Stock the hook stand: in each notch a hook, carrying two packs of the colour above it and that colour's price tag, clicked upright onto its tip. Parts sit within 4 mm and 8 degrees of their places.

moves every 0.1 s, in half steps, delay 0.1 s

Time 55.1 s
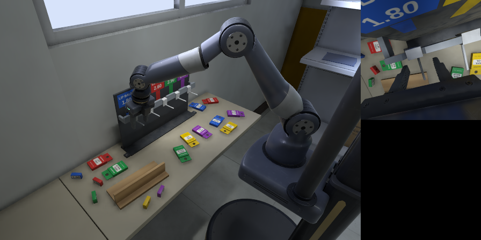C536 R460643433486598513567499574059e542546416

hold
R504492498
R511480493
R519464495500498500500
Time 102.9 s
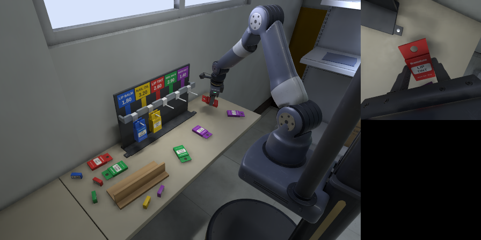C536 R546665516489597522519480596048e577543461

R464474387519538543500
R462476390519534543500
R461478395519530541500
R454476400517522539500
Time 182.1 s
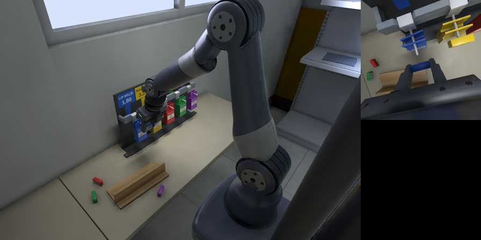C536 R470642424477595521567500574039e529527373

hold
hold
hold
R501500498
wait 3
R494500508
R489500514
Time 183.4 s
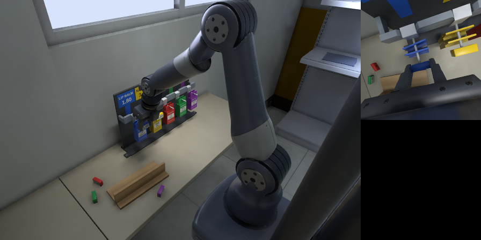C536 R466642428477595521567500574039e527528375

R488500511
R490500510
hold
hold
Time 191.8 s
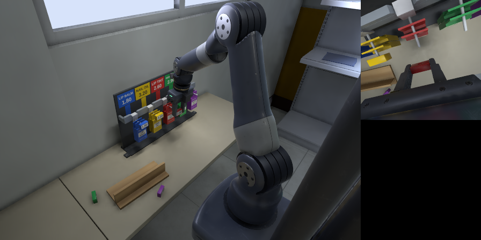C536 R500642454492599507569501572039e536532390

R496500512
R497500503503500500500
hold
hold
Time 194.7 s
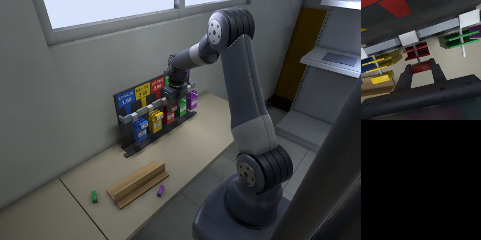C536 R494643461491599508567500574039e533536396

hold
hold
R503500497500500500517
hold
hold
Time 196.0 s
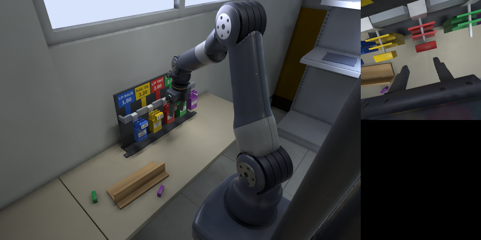C536 R497640449491599506561501579056e536530387

R430516396496460499500
R423520401496460499500
R417522402496460499500
R416524406497460500500
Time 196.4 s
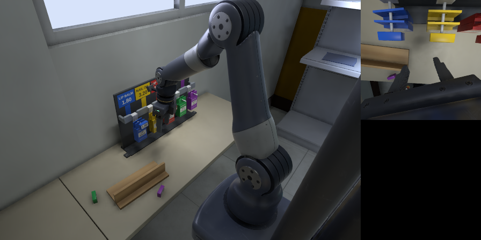C536 R483643426491600501537502593056e530528379

R414526409499460502500
R411528412497460503500
R410530414497462503500
R409532416499464504500
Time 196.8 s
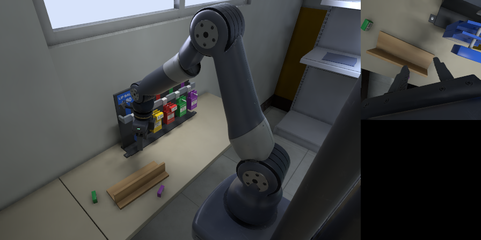C536 R464649406491600497507504600056e519531375

R410534417501464506500
R409538418501466506500
R408542420499468507500
R411548425501472508500
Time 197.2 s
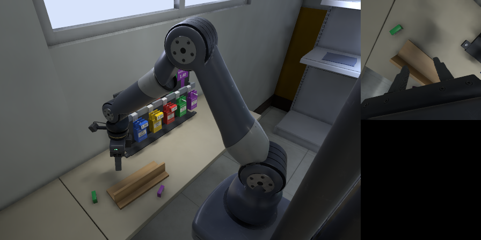C536 R444657388490599495480503598056e505538369

R419554432501476508500
R436550448501482508500
R461542471499488507500
R483530486
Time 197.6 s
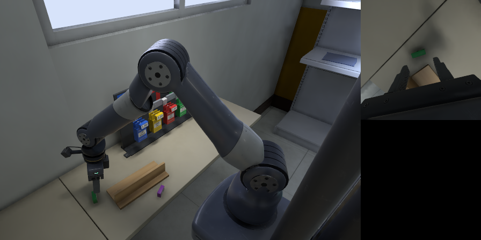C536 R427668373486599493462501593056e492549364

R495518496
R500508500
R502502501
hold
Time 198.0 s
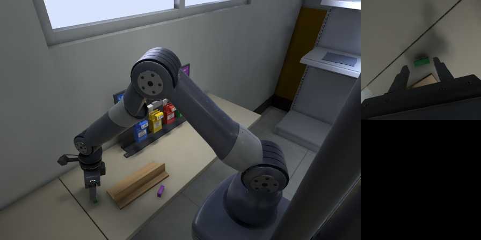C536 R424673371485599493460501592056e489552364

hold
hold
hold
R503498503
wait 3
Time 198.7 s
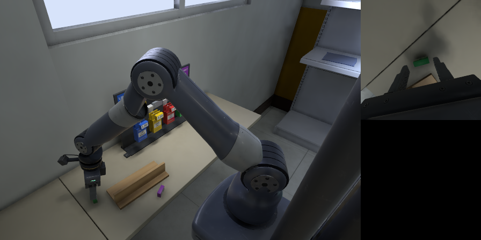C536 R424673371485599493460501592056e489552364

R503514500
R503530500502498501500
R503540500
R503540500
R503528500
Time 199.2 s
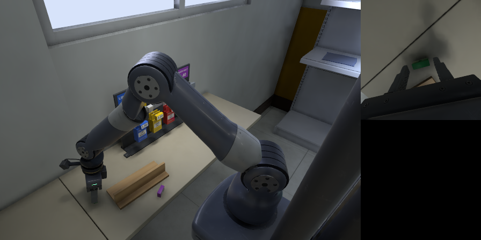C536 R424679371484599493459500591056e486556364

R503516500
hold
hold
hold
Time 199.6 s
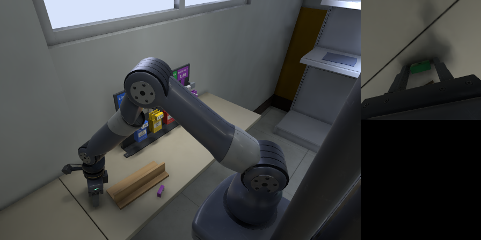C536 R424684371484599493459500591056e484558365

R503498500500500500460
R503498500500500500460
R502498501500500500460
R502498501500500500460
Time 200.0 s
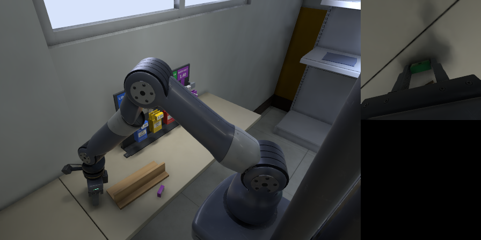C536 R425683371485599493459500591041e484558365

R503498500500500500490
R503498500500500500490
R503490500500500500490
R502478501
R516462508498502499500
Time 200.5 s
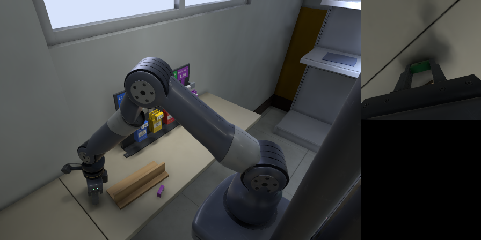C536 R424682371485599493459500591039e484558365

R539446522498506496500
R564440539499512492500
R584446553499518489500
R595452564496522489500
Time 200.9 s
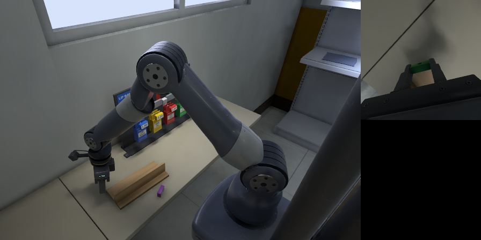C536 R434671377488599493465502594039e492549366

R597458568496524489500
R595462570498524490500
R596464573499526492500
R593468576498530493500
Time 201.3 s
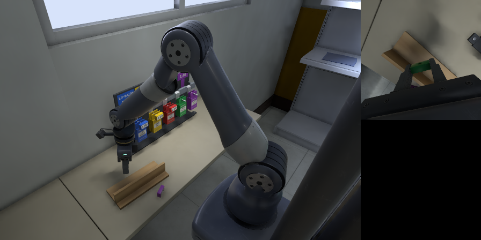C536 R455662392494600492483507598039e505539373

R591470579499532494500
R591470582498532496500
R587472581500532497500
R586472585501534498500
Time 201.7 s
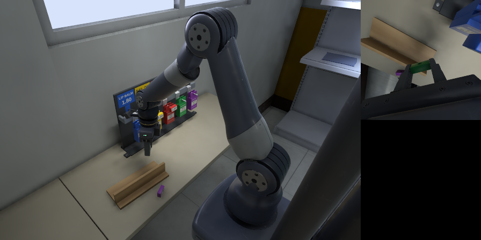C536 R474656409495600492507509599039e518533379

R585472589503536500500
R582474590503534500500
R578476592504534498500
R574476593506534499500
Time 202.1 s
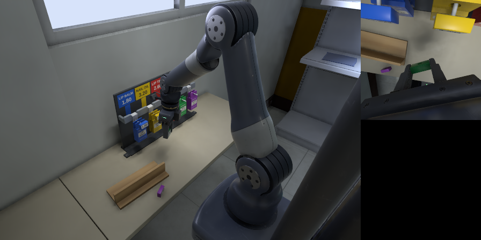C536 R492650428493600494533507594039e530531384

R573476598506532502500
R569478602506530502500
R565480604507528501500
R555482604510526500500
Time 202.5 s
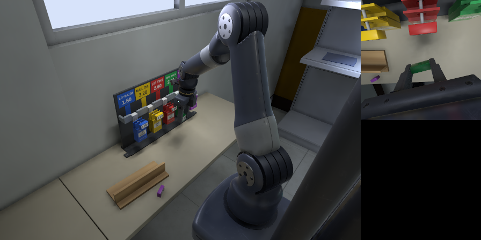C536 R507645450492600500554505584039e538531390

R543484599510522500500
R526488583507516501500
R509492559504510501500
R498496534
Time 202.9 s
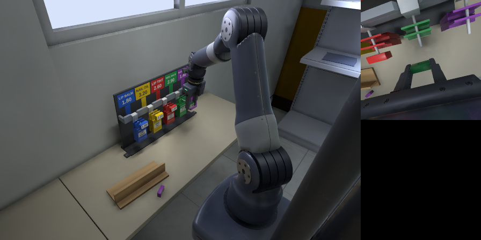C536 R515642470491599507566501575039e541536399

R495498516
hold
hold
hold
R500500500
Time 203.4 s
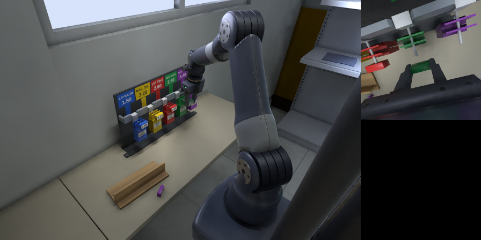C536 R514642473491599507567500574039e541538402

hold
R495500503
R491500508
R488500511
R487500513
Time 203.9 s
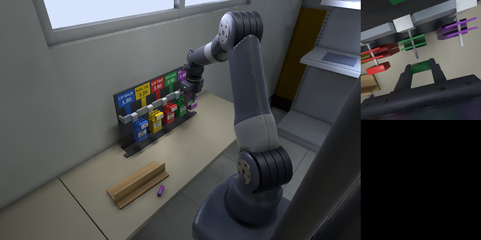C536 R513642474491599507567500574039e540539403

R487498510
R488500508
R490500510
R490498510
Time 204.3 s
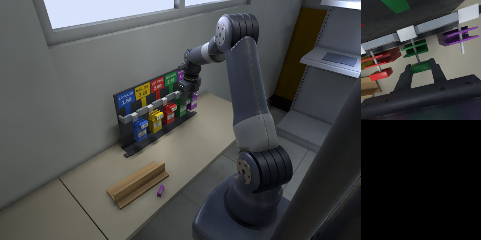C536 R510643477492599507567501574039e539540405

R491498511
R492498509
hold
hold
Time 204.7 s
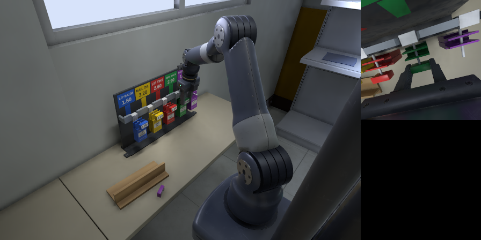C536 R509643478492600506567501574039e538542406

R497498503
R500498500
R504498498
R505498497
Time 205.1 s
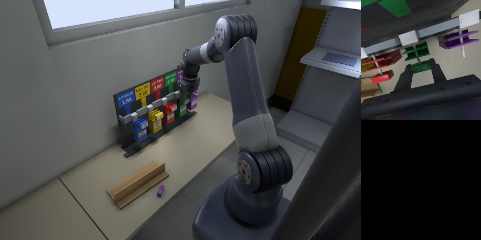C536 R509643478492599507567501574039e538541405

hold
hold
R503498497500500500517
hold
hold
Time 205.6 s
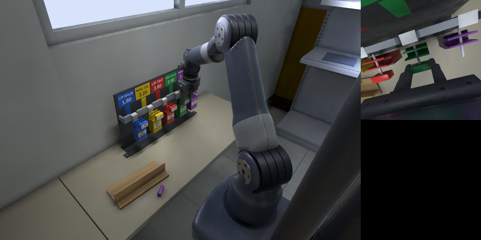C536 R509642478491599507567500574042e538541405

R503500497
R508496494
R516490487
R518488465
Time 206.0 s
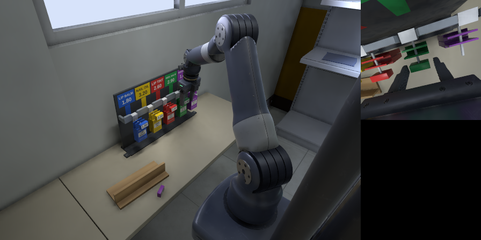C536 R510642477491599507567500574056e539540404

R515492437498500499500
R504500410497500497500
R487510392495498496500
R474516383494496495500
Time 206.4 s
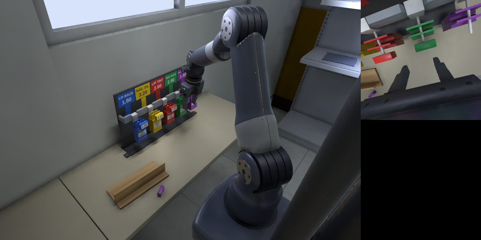C536 R513641464492599506567501574056e541534396

R468520378493494497500
R463522380494492498500
R464526383495490496500
R462530382497486495500
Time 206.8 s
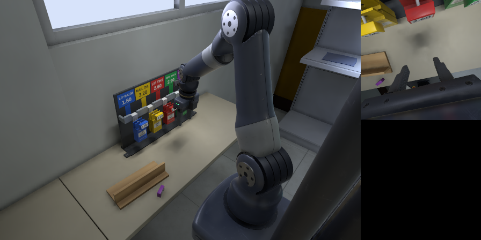C536 R506645438495600502564502577056e538528384

R461530386497484497500
R461532386497482497500
R463536387497482497500
R462540389498480499500
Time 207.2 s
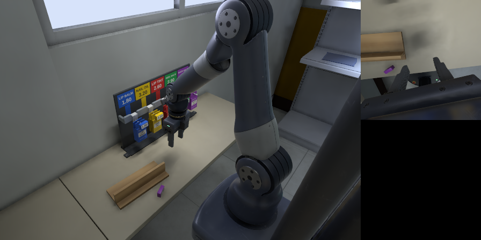C536 R498652413498600500554501584056e533526375

R462546392498476499500
R464552399500476497500
R465556410498478499500
R474554430499484502500
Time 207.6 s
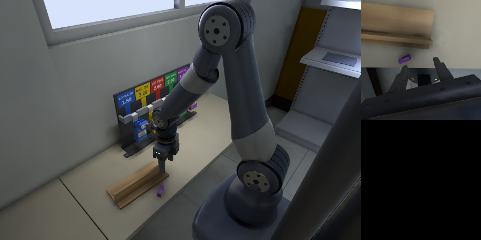C536 R490662389500600500539500592056e523528370

R484546459499490502500
R492532481
R497518495
hold
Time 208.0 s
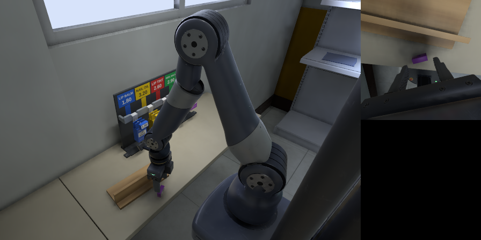C536 R486672379500600500531500595056e512534368

R502502501
hold
hold
hold
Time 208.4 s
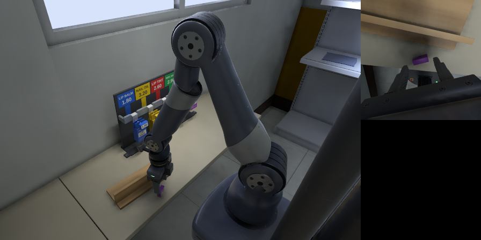C536 R486673379500600500532500595056e511534369

hold
hold
R500500500
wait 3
R503516500
R503532497
R501540498
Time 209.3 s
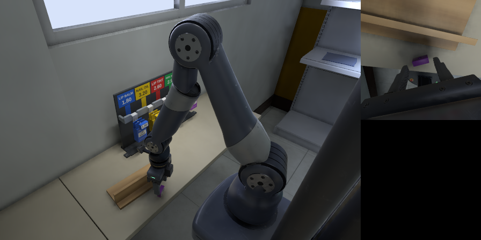C536 R486676378500600500532500595056e509535369

R503540500
R503530500
R500516500
R500506500
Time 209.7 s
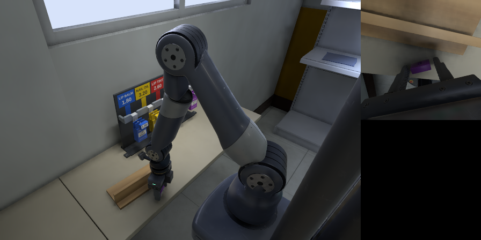C536 R486683378500600499532500595056e502541372

hold
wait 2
R503498500500502500460
R503498500500502500460
R502498501500500500460
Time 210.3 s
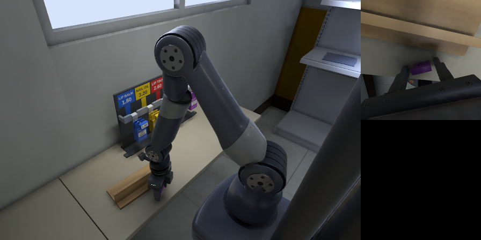C536 R486684378500600500532500595056e501542372

R502500501500500500460
R502500501500500500460
hold
R502490501
R502476501
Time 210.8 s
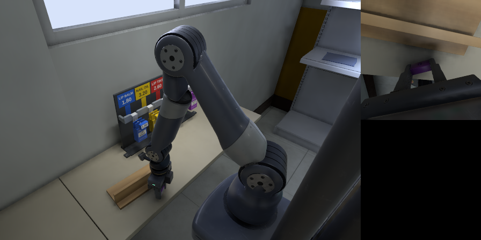C536 R486684378500600500532500595039e501542372

R510458516500504500500
R522440543500510497500
R537432572498516496500
R546438592498520496500
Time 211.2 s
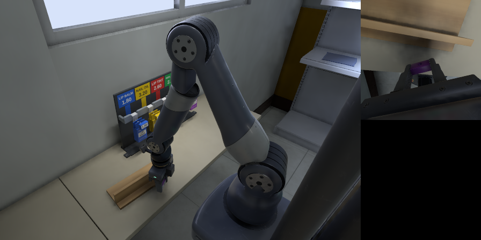C536 R488675383501600499535500594039e510536372

R550448603498522496500
R551454608498522496500
R551458611498520496500
R553462610498518496500
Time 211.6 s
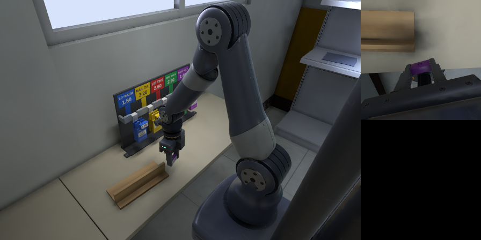C536 R498663404503600497550501587039e526530379

R554464614500518497500
R554466614500516497500
R553470613500512497500
R552470617500510497500
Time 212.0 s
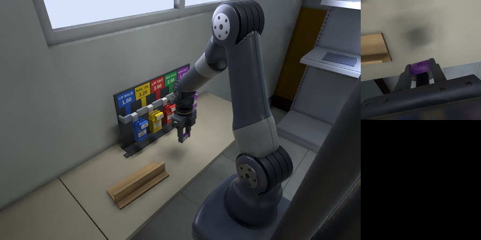C536 R509655428504600494561502579039e534530387

R552472614501508498500
R552474614500506500500
R550474616500506500500
R548474616503504500500
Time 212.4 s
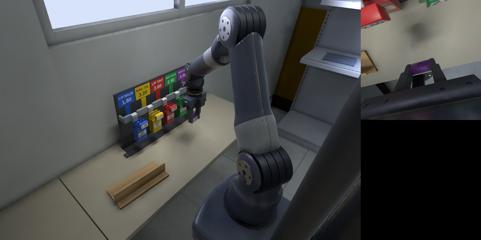C536 R520649454504600493566502575039e540535398

R542476617
R533480612503500500500
R520486593504500501500
R505492563
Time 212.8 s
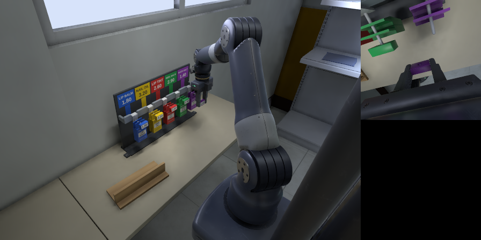C536 R529644479504600494567502574039e543545411

R495496535503500500500
R493498515
R495498503
R497498500
